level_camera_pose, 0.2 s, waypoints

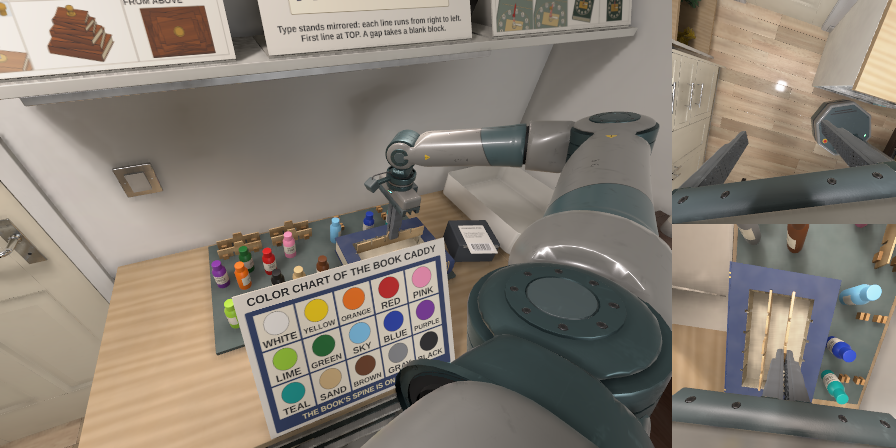R 158 584 610, 2 100 1, -35 0 94, 3. L -656 364 -199, 0 100 0, 71 0 71, 128. Base. Head -45 42. Camera 696, 0 67 74, 100 0 0
R540646402502600501465500594003 L336591200500600500571500571128 B500500500 E500500

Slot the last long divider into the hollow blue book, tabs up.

R539646403502600501466500594000
